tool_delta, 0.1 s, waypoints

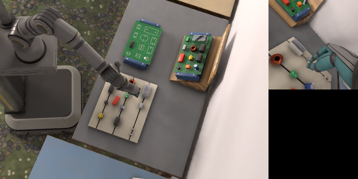R 64 1613 571, 1 100 0, 94 -1 -33, 0, tips 13 31 105, 14 47 105, 5 37 58. Base. Camera 1687, 4 94 34, 100 -4 0

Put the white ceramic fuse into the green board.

R660443500500499500500t501504499i500498499m500500499 B500500500
